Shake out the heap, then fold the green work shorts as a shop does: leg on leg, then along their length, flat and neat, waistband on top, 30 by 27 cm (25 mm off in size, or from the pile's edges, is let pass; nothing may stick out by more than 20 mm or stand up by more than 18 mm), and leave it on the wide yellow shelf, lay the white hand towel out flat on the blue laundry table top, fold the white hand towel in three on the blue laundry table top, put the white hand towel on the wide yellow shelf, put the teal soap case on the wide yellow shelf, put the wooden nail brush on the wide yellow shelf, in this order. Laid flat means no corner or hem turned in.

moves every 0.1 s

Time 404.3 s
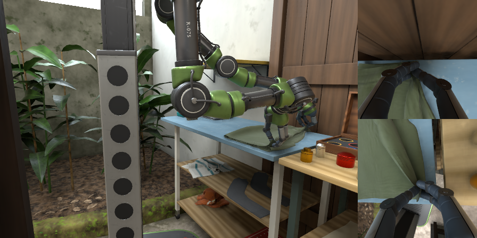C510 R594558449513594530549521415000t500496645i512507648m488512644e510512403 L671558523541582540544520413000t500497643i512496646m488482645e556484513

R499500499 L498499500
hold
hold
hold
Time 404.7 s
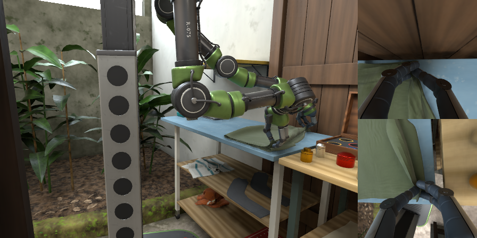C510 R594558448513595530549520415000t500496645i512507648m488512644e510512403 L670558523542582540544520413000t500497643i512496646m488482645e556484513

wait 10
R500500499i500478488m500488495 L499499499i500509496
R500501498t500514491i500486492m500493497 L500499498t500501499i500503498m500501500
Rt500496498i500502497m500502501 Lt500515502i500492500m500499501
Rt500483501i500513499m500509502 Lt500518502i500486500m500497502
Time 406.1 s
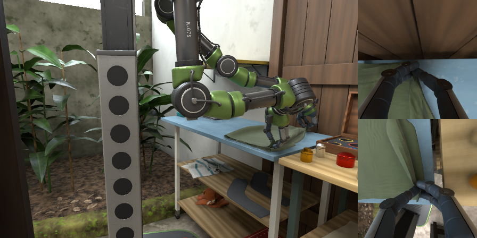C510 R594559448513595530549520415000t500496644i512507647m488512644e510512403 L671558523541582540544520413000t500500643i512495646m488482645e557483513

Rt500481502i500515500m500510503 Lt500522503i500485501
R499500500t500483502i500514501 Li500488501
Rt500493501i500507501m500504501
Rt500499500i500502500m500501500
